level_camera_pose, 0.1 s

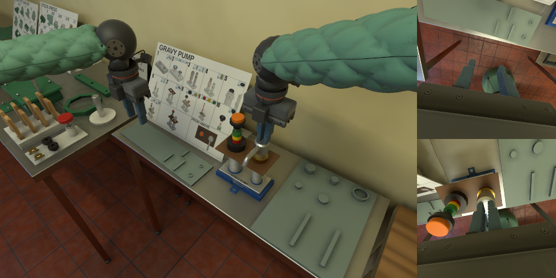R 126 434 475, 0 100 0, 77 0 -64, 8. L -212 421 560, 0 100 0, 76 1 -65, 43. Base. Camera 637, -2 68 74, 100 3 0
R532609369500600500577500436008 L447605390500600500576501435043 B500500500

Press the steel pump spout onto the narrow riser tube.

R531608369500600500577500436009
